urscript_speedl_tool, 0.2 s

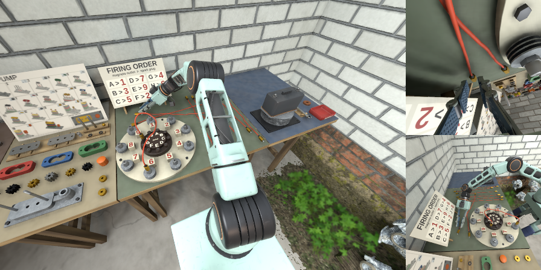R -348 549 666, -78 62 -6, 8 0 -100, 24. Base. Camera 591, 0 76 65, 100 0 0

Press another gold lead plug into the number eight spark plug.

speedl(in_tool([0.002, -0.002, 0.026, 0.00, 0.00, 0.00]), a=5)
rq_move(211)
set_base([0.000, 0.000, 0.00])
